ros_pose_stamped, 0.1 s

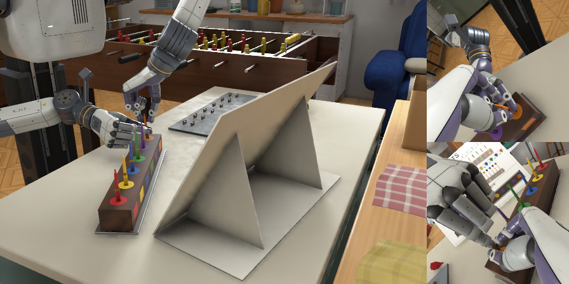R 419 -6 74, 62 74 -28, 77 -64 0, 0, tips 16 37 124, 17 53 126, 7 45 65, -10 42 57, -22 41 53. L 416 -4 109, 1 1 -100, 93 36 1, 5, tips 15 -33 124, 16 -61 125, 7 -44 74, -10 -40 66, -22 -39 60. Base. Camera 1149 -628 448, -58 71 -40, 77 63 0
right_pose: {position: {x: 0.4193, y: -0.0055, z: 0.0735}, orientation: {x: -0.725, y: -0.336, z: -0.544, w: 0.255}}
right_gripper: {position: 0.0000}
right_thumb: {thumb_x: 0.0158, thumb_y: 0.0369, thumb_z: 0.1241}
right_index: {index_x: 0.0169, index_y: 0.0526, index_z: 0.1260}
right_middle: {middle_x: 0.0066, middle_y: 0.0445, middle_z: 0.0649}
right_ring: {ring_x: -0.0097, ring_y: 0.0422, ring_z: 0.0573}
right_little: {little_x: -0.0216, little_y: 0.0407, little_z: 0.0527}
left_pose: {position: {x: 0.4165, y: -0.0039, z: 0.1086}, orientation: {x: 0.567, y: 0.824, z: 0.007, w: 0.001}}
left_gripper: {position: 0.0046}
left_thumb: {thumb_x: 0.0152, thumb_y: -0.0328, thumb_z: 0.1243}
left_index: {index_x: 0.0157, index_y: -0.0608, index_z: 0.1253}
left_middle: {middle_x: 0.0066, middle_y: -0.0439, middle_z: 0.0738}
left_ring: {ring_x: -0.0101, ring_y: -0.0400, ring_z: 0.0662}
left_little: {little_x: -0.0216, little_y: -0.0387, little_z: 0.0597}
base: {forward: 0.0000, left: 0.0000, turn_left: 0.000}

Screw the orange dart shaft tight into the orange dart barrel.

right_pose: {position: {x: 0.4203, y: -0.0049, z: 0.0729}, orientation: {x: -0.723, y: -0.337, z: -0.545, w: 0.257}}
right_gripper: {position: 0.0005}
right_thumb: {thumb_x: 0.0161, thumb_y: 0.0447, thumb_z: 0.1216}
right_index: {index_x: 0.0177, index_y: 0.0471, index_z: 0.1244}
right_middle: {middle_x: 0.0065, middle_y: 0.0445, middle_z: 0.0648}
right_ring: {ring_x: -0.0101, ring_y: 0.0424, ring_z: 0.0582}
right_little: {little_x: -0.0213, little_y: 0.0407, little_z: 0.0527}
left_pose: {position: {x: 0.4168, y: -0.0027, z: 0.1086}, orientation: {x: 0.347, y: 0.938, z: 0.001, w: 0.001}}
left_gripper: {position: 0.0044}
left_thumb: {thumb_x: 0.0157, thumb_y: -0.0328, thumb_z: 0.1243}
left_index: {index_x: 0.0155, index_y: -0.0611, index_z: 0.1253}
left_middle: {middle_x: 0.0066, middle_y: -0.0439, middle_z: 0.0735}
left_ring: {ring_x: -0.0102, ring_y: -0.0407, ring_z: 0.0654}
left_little: {little_x: -0.0213, little_y: -0.0387, little_z: 0.0598}
